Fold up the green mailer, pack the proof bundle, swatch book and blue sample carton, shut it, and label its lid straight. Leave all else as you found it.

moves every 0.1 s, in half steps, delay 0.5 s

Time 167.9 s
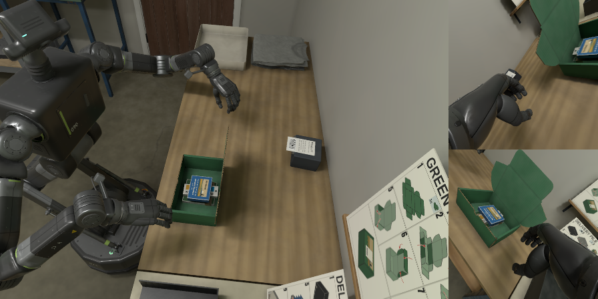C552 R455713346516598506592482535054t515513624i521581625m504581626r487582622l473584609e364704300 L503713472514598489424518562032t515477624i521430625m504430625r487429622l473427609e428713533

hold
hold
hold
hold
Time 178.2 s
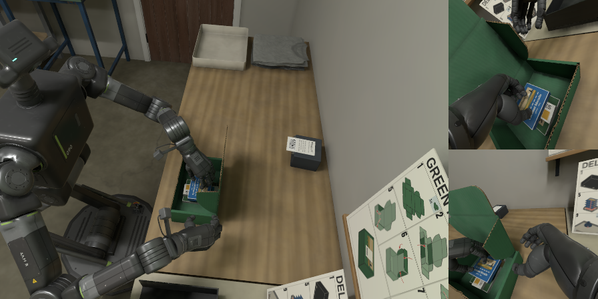C552 R486715349504566575600498497044t515515625i521576626m504573625r487576621l473574610e392719293 L481731396500600499425500566030t515475624i521431625m504430625r487429622l473427609e436721476

R519534650447480488500i500503500 L554490633447466530500
R542544628457486487500m500502501 L600500609446448539500
R562556602468492488500 L625508593450438543500
R578564581478496490500 L635512574454438542500
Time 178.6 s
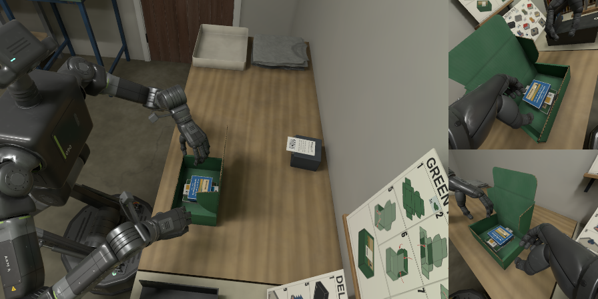C552 R463713355491587548595492532025t516527623i521566625m504568625r488571621l473574610e387711286 L473717415494598481428509569052t515486624i521420625m504419625r487419622l473419609e429722494

R583568568482500492500 L639516554462442536500
R567554553487500491500 L640520524473456526500
R538532528 L638522489486474515500
L610522447
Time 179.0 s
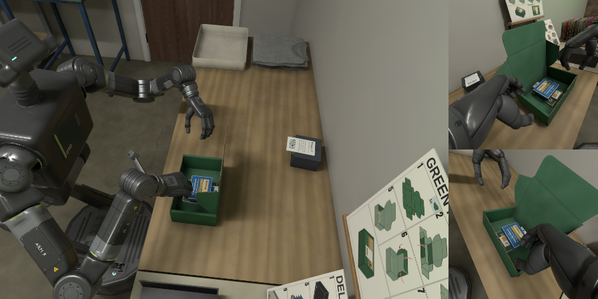C552 R466721383494599511588500548032t515524624i521570625m504570625r488571621l473574610e416712307 L483714441484581443412515546054t515487624i521419625m504419625r487419622l473416609e414726507

L562518412500496500500
L518512413
R497496500 L498504443
hold
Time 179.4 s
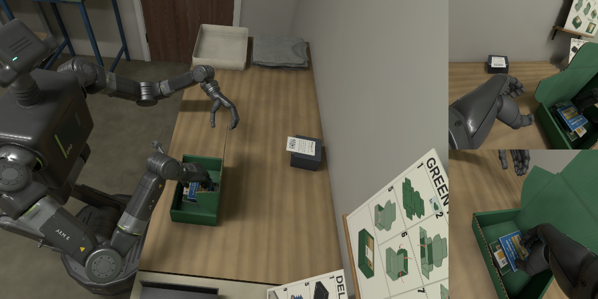C552 R479732394498600500587502549032t515524624i521570625m504570625r488571621l473574610e423714319 L506716450490563423401502515054t515487624i521419625m504419625r487419622l473416609e420725502

L499498496
hold
hold
hold
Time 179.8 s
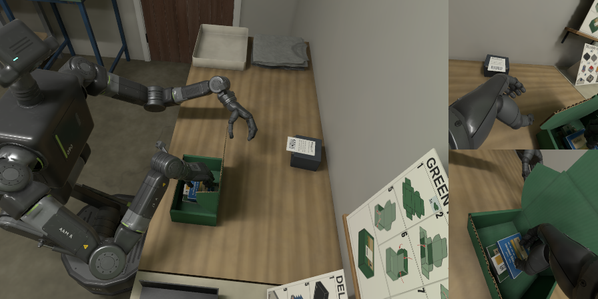C552 R481733395500600500587500549032t515524624i521570625m504570625r488571621l473574610e423714320 L521720437491561421401500511054t515487624i521419625m504418625r487418622l473416609e430723491

hold
hold
R497500497 L497498497
R499500496 L496498495
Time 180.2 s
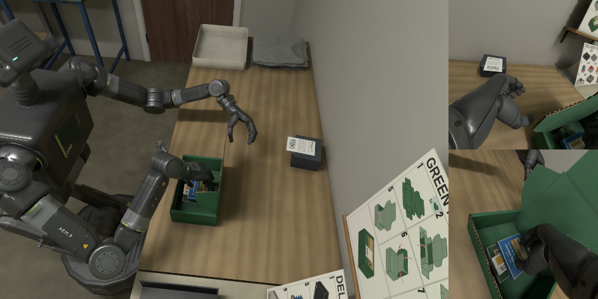C552 R481733395500600500587500549032t515524624i521570625m504570625r488571621l473574610e423714320 L521720435492561421401500510054t515487624i521419625m504418625r487418622l473416609e430723490

hold
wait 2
R499518498
R499538498 L493496498
R497548497 L470496499
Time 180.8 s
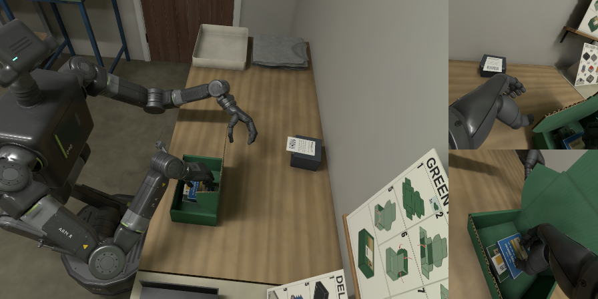C552 R481733395500600500587500549032t515524624i521570625m504570625r488571621l473574610e423714319 L520720435492561421401500510054t515487624i521419625m504418625r487418622l473416609e430723490

R497538497 L445496500
L429494495
R496518498 L430490486
L437478473
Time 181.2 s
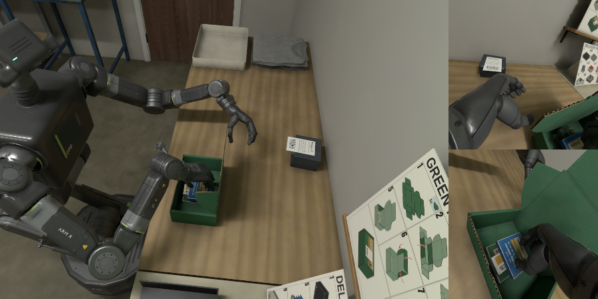C552 R481736395500600500587500549032t515524624i521570625m504570625r488571621l473574610e422715319 L520720434492561421401500510054t515487624i521419625m504418625r487418622l473416609e430723490

L446468462t501498501i500503500m500503500r500503500l500503500e485514495
L458456454498502501500t502495501i500505500m500505500r500505500l500505500
Rt501500501 L471456451493502501500m500505500l500505500
L484458451483500502500t503497500i500505500m500505500r500505500l500505500
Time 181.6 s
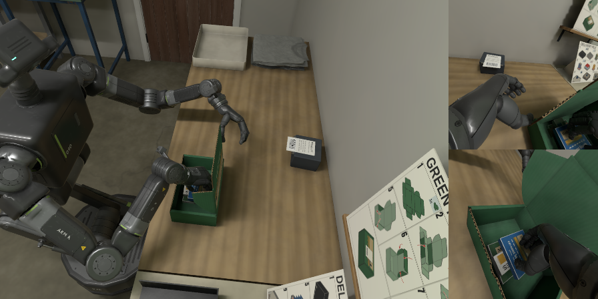C552 R481739395501600500587499549032t515523624i521570625m504570625r488571621l473574610e421717319 L511719434493561421400501510052t514486624i521419625m504418625r487418622l473416609e424727493

Ri500501501 L495466451471500504500t503497500i500504500m500505500r500505500l500505500
Rt501500501 L502472456467500505500i500504500m500505500r500505500l500505500
L507478459467500505500t502497500i500504500m500505500r500505500l500505500
L510484465469500503500t502497500i500504500m500502500r500505500l500505500
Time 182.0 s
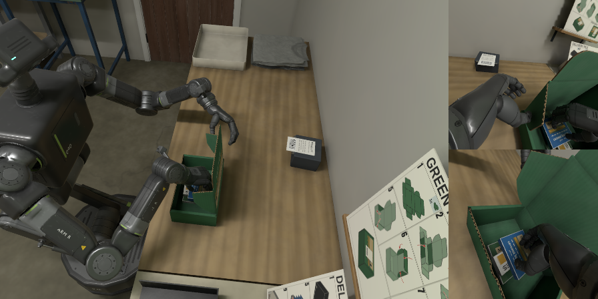C552 R481739395500600500587500549032t515523624i521570625m504570625r488571621l473574610e421717319 L502714428492561421401500510042t512480624i521423625m504422625r487422622l473420609e421730493

L511488470470500502500t502496500i500504500m500499500r500505500l500505500
L511490472473500502500t502501500i500504500r500505500l500505500
L510492475476500502500t503494499m500503500r500503500l500503500
L508494482483498502500
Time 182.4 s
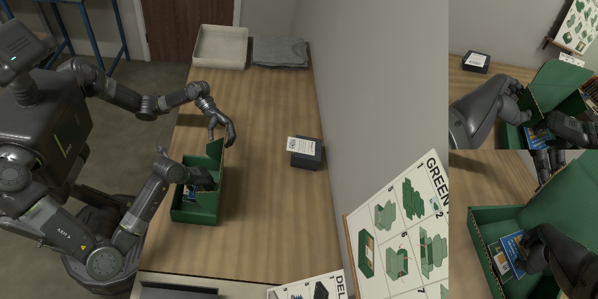C552 R481739395500600500587500549032t515523625i521570626m504570625r488571621l473574610e421717319 L500707419491547412401500510035t513477624i521427625m504428625r487428622l473426609e421732487

Lt503493499m500504499r500501500
Lt502495499i500503499m500503499r500502500l500502500
Rt502499500 L500498497500500500500t502495499i500504499
Lt501494499i500505499m500502500r500502500
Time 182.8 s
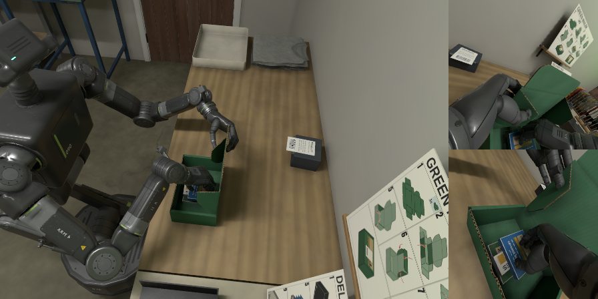C552 R481739395500600500587500549032t515524625i521570626m504570625r488571621l473574610e421717319 L502704414490530405401500511032t513477624i521432625m504428625r487433622l473432609e420735481

Ri500501500 Lt501493499i500505499m500502500r501502499
Lt501492499i500505499m500502500r501503499
Lt501491498i500505499m500502500l500502500
L500498500t501490498i500506499m500503500
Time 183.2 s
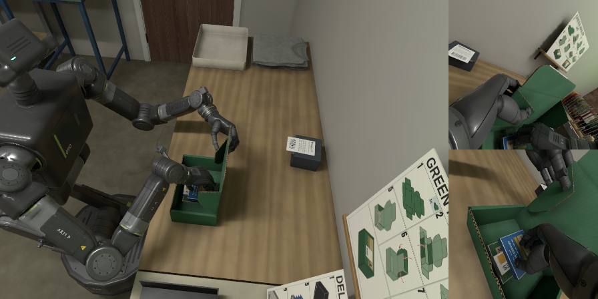C552 R481739395500600500587500549032t515524625i521570626m504570625r488571621l473574610e421717319 L503704412490524403400500510024t514472623i521433625m504433625r487435622l473434609e419736478

Ri500501500 Lt501490497i500507498m500503499l500503500
Lt501490497i500507498m500504499r500502499
Lt500491497i500508498r500501500l500502500
Lm500503499
